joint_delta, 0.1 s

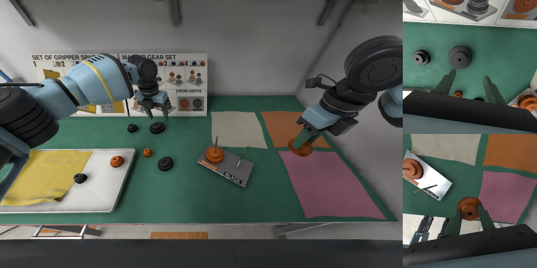R joints 114 61 -72 120 97 -104 39, 425 -288 1013, 0 0 -100, 35 -94 0, 37. L joints 116 24 -92 63 91 -88 29, 637 189 918, -1 -1 -100, -17 -98 1, 63. Torso joints 408. Base. Head 0 49. Camera 191 0 1311, 66 0 -75, 0 -100 0

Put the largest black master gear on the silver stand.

R500500500500500500500464 L485496503434491510439500 B500500500 E500500
